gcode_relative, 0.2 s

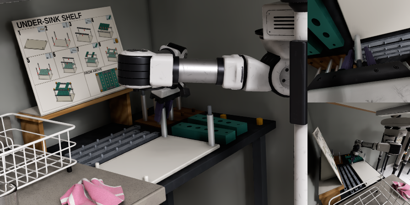R 731 -90 945, 35 0 -94, 0 100 0, 33. Base. Camera -320 1098 1406, 65 -72 -25, -75 -65 -9

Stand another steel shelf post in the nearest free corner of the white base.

G91 G1 X0.0 Y0.0 Z0.4 A0.0 B0.0 C0.0 S34.4
